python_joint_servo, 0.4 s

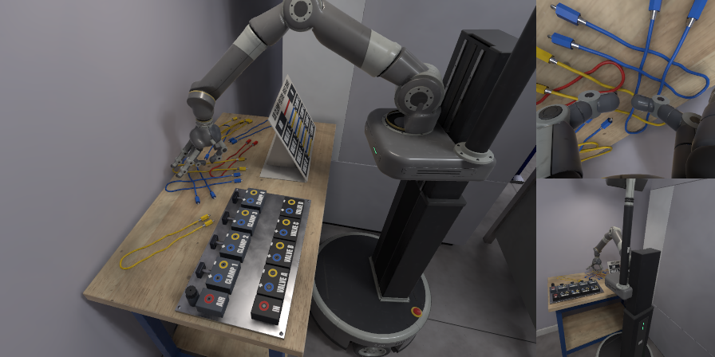R joints 17 56 16 80 -34 48 -40, 731 -77 70, 10 -3 -99, 82 57 7, 14, tips 0 -20 158, 30 122 159, 0 17 160, -30 122 159. Torso joints 867. Base. Camera 430 793 747, 6 -76 -65, -100 -6 -2
arm.servo_j([0.289, 0.978, 0.282, 1.392, -0.595, 0.836, -0.691])
arm.gripper.move(0.014)
arm.move_thumb(0.000, -0.020, 0.158)
arm.move_index(0.030, 0.122, 0.159)
arm.move_middle(0.000, 0.017, 0.160)
arm.move_ring(-0.030, 0.122, 0.159)
torso.move(0.867)
base.move(0.000, 0.000, 0.000)

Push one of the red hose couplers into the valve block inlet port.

arm.servo_j([0.280, 1.000, 0.271, 1.396, -0.597, 0.796, -0.667])
arm.move_thumb(0.000, -0.020, 0.157)
arm.move_index(0.030, 0.126, 0.156)
arm.move_middle(0.000, 0.017, 0.161)
arm.move_ring(-0.030, 0.126, 0.156)
base.move(0.000, 0.000, 0.001)
